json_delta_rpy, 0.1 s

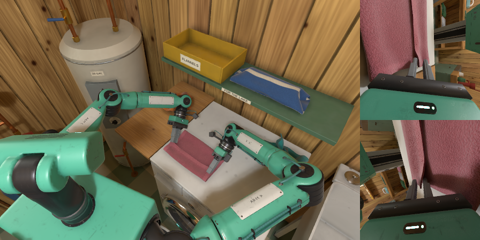R 473 -222 26, -72 26 -64, 62 -16 -77, 16. L 559 3 31, -80 -10 -59, -57 41 71, 16. Base. Camera 11 -306 899, 59 29 -75, 41 -91 -3

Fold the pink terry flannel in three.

{"right": {"position": {"x": -0.2, "y": -0.3, "z": 1.2}, "grip": 0.20}, "left": {"position": {"x": 1.0, "y": 0.2, "z": 1.0}, "grip": 0.20}}
